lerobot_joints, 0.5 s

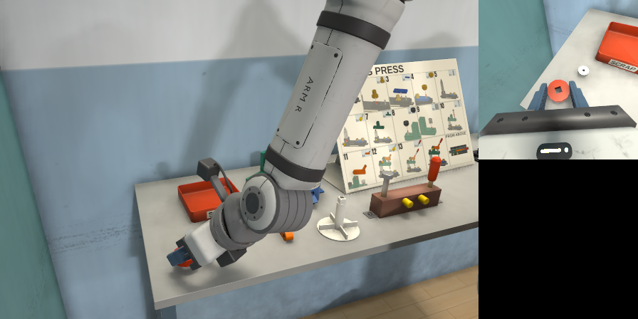R joints -45 48 112 -113 37 -26, 570 334 33, 74 -4 -67, -5 -100 0, 41. Torso joints 336. Camera 229 680 408, 51 -76 -40, -83 -56 0
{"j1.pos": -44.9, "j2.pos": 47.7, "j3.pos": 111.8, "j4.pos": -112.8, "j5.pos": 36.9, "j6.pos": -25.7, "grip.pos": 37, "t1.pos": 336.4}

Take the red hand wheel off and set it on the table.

{"j1.pos": -44.9, "j2.pos": 48.8, "j3.pos": 111.5, "j4.pos": -113.7, "j5.pos": 37.1, "j6.pos": -24.7, "grip.pos": 32, "t1.pos": 336.4}
